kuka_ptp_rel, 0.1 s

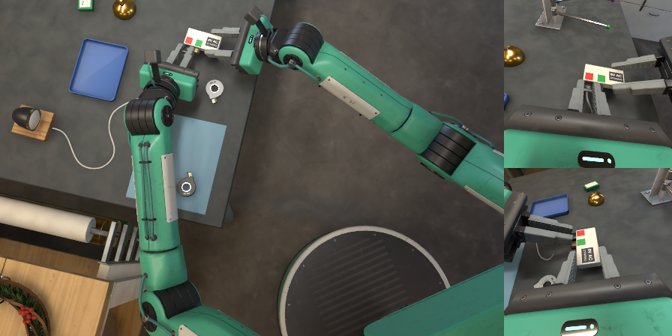R joints 44 -8 -34 66 -145 47 -19, 769 171 928, 56 68 -48, 77 -63 1, 37. L joints 36 32 -25 85 64 -50 155, 775 237 931, 68 -55 -49, -63 -78 0, 14. Torso joints 650. Camera 323 272 1933, 16 -7 -98, -39 -92 0

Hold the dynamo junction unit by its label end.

R: GRIP(27.0)
L: PTP_REL {A1 -0.35, A2 0.34, A3 0.08, A4 0.67, A5 -0.81, A6 -0.16, A7 0.99}
L: GRIP(0.0)
